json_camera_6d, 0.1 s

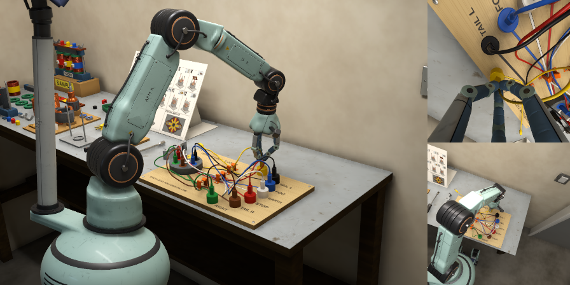R 152 43 1730, -5 91 41, -97 -13 18, 2, tips 0 -8 146, 7 5 147, -9 5 147. Base. Camera 782, -5 -92 -38
{"arm": {"position": [0.152, 0.043, 1.730], "rotation": [-0.221, 0.386, -0.896, -0.974, -0.132, 0.184], "gripper": 0.002, "thumb": [0.000, -0.008, 0.146], "index": [0.007, 0.005, 0.147], "middle": [-0.009, 0.005, 0.147]}, "base": [0.000, 0.000, 0.000]}

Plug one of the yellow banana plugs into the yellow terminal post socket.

{"arm": {"position": [0.151, 0.040, 1.728], "rotation": [-0.221, 0.384, -0.897, -0.974, -0.132, 0.184], "gripper": 0.000, "thumb": [0.000, -0.007, 0.144], "index": [0.003, 0.002, 0.143], "middle": [-0.004, 0.002, 0.143]}, "base": [0.000, 0.000, 0.000]}
